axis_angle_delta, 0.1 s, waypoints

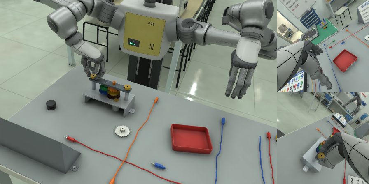R 581 -85 124, 1 0 -100, -8 100 0, 16, tips 16 34 134, 25 66 135, 6 66 135, -11 47 60. L 601 412 246, 0 0 -100, -100 0 0, 104, tips 9 10 133, 25 -112 135, 6 -113 135, -11 -113 131. Camera 1287 244 648, -78 -15 -61, -27 96 11

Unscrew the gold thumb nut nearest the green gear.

right position: 0.0 0.0 0.0; rotation: -0.01 0.01 1.00 39.3; gripper: 0.2; thumb: -0.1 1.6 -0.5; index: -0.1 -0.8 -0.3; middle: 0.0 -0.7 -0.3; ring: 0.0 -0.1 0.0
left position: 0.1 0.0 0.0; rotation: 0.07 -0.38 -0.92 0.1
